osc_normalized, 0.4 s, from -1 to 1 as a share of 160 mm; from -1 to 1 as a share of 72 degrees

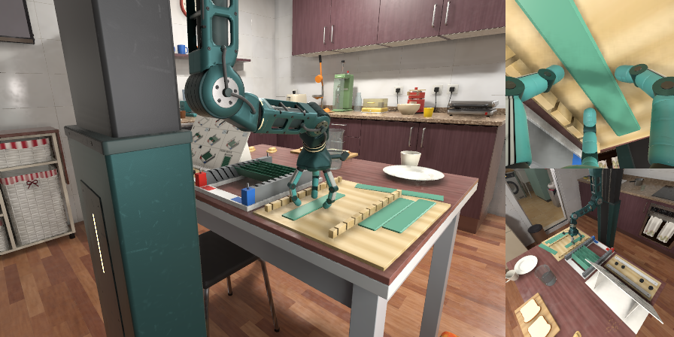R 368 5 23, 0 0 -100, -86 -51 0, 69, tips 0 -43 153, 37 21 152, -37 22 152. Base. Camera -252 -448 322, 64 73 -26, 75 -66 -2

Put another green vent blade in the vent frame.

[0.000, 0.000, 0.000, 0.000, 0.000, 0.000, 0.20, 0.000, 0.044, 0.000, -0.025, -0.011, 0.000, 0.023, -0.010, -0.001, 0.000, 0.000, 0.000]
